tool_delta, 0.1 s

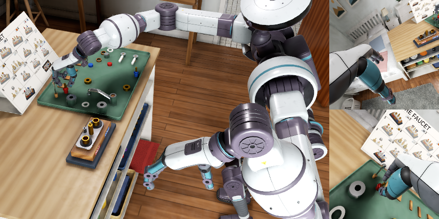R -398 1026 1238, -5 100 0, -100 -5 3, 10, tips 21 36 153, 23 80 155, 8 54 93. L 83 698 489, -1 100 0, 100 1 -6, 119, tips 21 14 152, 30 -130 154, 6 -130 154. Camera 1927, 4 68 73, 100 -6 0

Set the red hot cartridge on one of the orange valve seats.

R500500503t500500500i500500500m500500500 L500500500500500500500
